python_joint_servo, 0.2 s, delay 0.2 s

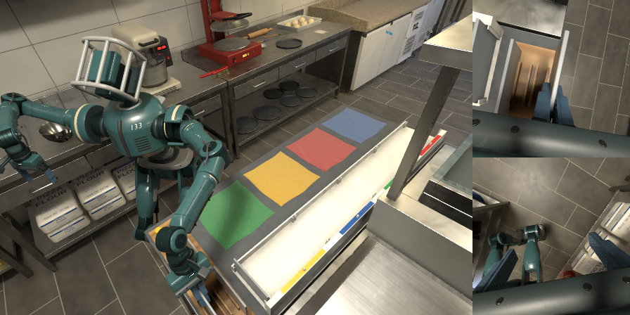R joints -6 111 22 129 -64 88 -137, 312 -323 183, 0 0 -100, 0 -100 0, 110. L joints 105 43 -113 57 -96 74 65, 639 450 126, 28 31 -91, 76 -65 1, 5. Torso joints 352. Base. Camera 891 655 876, -73 -19 -65, -18 98 -9
right.servo_j([-0.110, 1.937, 0.382, 2.245, -1.126, 1.539, -2.383])
right.gripper.move(0.110)
left.servo_j([1.837, 0.747, -1.977, 1.000, -1.675, 1.288, 1.133])
left.gripper.move(0.005)
torso.move(0.352)
base.move(0.000, 0.000, 0.000)

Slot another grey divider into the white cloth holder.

right.servo_j([-0.109, 1.936, 0.382, 2.245, -1.126, 1.541, -2.384])
left.servo_j([1.955, 0.899, -2.032, 1.155, -1.678, 1.320, 1.113])
left.gripper.move(0.000)
